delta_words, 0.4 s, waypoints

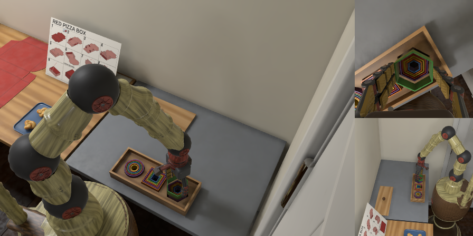R 6 1172 619, -1 100 0, 51 1 -86, 79. Base. Camera 1253, 0 78 63, 100 0 0

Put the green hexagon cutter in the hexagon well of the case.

R right 1 down 11 tipaway 0 close 5 B500500500
